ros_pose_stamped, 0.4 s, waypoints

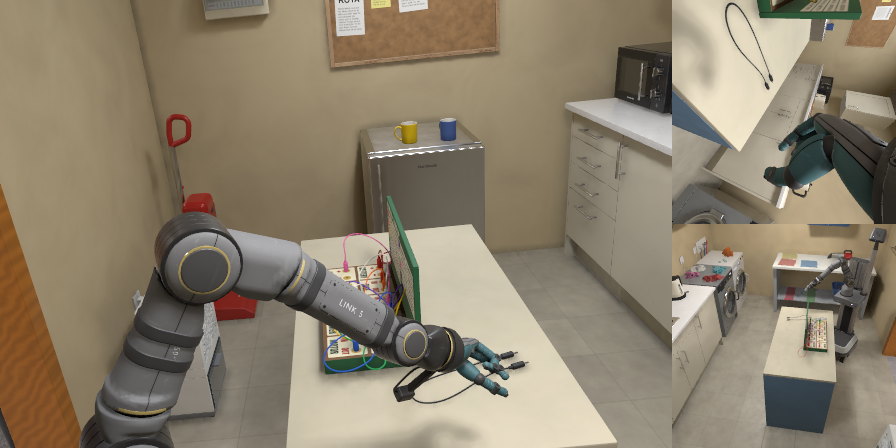R 468 -359 171, 12 -75 -65, 99 16 0, 17, tips 13 19 104, 13 59 105, 5 37 62. Base. Camera -287 -508 756, 81 45 -37, 45 -89 -9
pose: {position: {x: 0.4681, y: -0.3590, z: 0.1709}, orientation: {x: 0.589, y: 0.691, z: -0.274, w: 0.318}}
gripper: {position: 0.0165}
thumb: {thumb_x: 0.0126, thumb_y: 0.0188, thumb_z: 0.1043}
index: {index_x: 0.0128, index_y: 0.0594, index_z: 0.1052}
middle: {middle_x: 0.0049, middle_y: 0.0365, middle_z: 0.0621}
base: {forward: 0.0000, left: 0.0000, turn_left: 0.000}

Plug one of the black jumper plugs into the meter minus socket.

pose: {position: {x: 0.4678, y: -0.3594, z: 0.1709}, orientation: {x: 0.589, y: 0.691, z: -0.274, w: 0.318}}
gripper: {position: 0.0167}
thumb: {thumb_x: 0.0127, thumb_y: 0.0189, thumb_z: 0.1043}
index: {index_x: 0.0126, index_y: 0.0594, index_z: 0.1051}
middle: {middle_x: 0.0047, middle_y: 0.0365, middle_z: 0.0614}
base: {forward: 0.0074, left: -0.0661, turn_left: 0.218}
